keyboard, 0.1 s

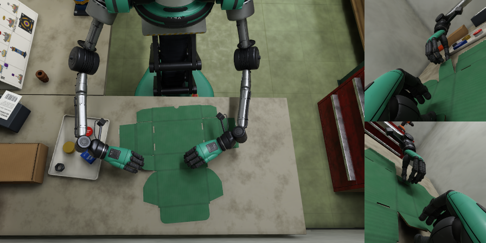R -150 1067 210, 46 88 -13, 85 -47 -24, 24, tips 15 27 125, 21 66 125, 4 66 125, -12 67 122, -28 69 109. L 66 1075 227, -52 82 -24, 74 57 34, 22, tips 16 -29 124, 21 -66 126, 4 -66 125, -12 -66 122, -28 -69 109. Base. Camera 1111, 3 94 34, 100 -3 0

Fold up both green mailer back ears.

R> d6 f3 w1 x1 L> z8 thumb 0 1 0
